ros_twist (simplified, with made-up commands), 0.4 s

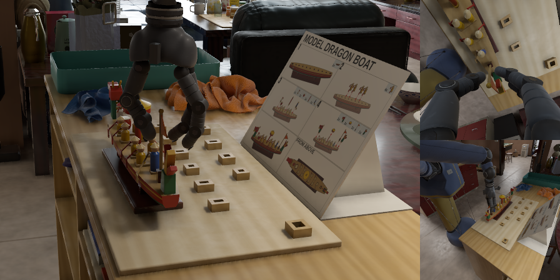R 656 -340 171, -3 1 -100, 60 -80 -2, 33, tips 0 -20 176, 15 19 178, -15 52 178. Camera 41 -1227 525, 60 73 -32, 78 -62 2

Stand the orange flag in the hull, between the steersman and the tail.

twist: {linear: {x: 0.001, y: 0.001, z: 0.130}, angular: {x: 0.00, y: 0.00, z: 0.00}}
gripper: {position: 0.033}
thumb: {thumb_x: 0.000, thumb_y: 0.000, thumb_z: 0.000}
index: {index_x: 0.000, index_y: 0.000, index_z: 0.000}
middle: {middle_x: 0.000, middle_y: 0.000, middle_z: 0.000}
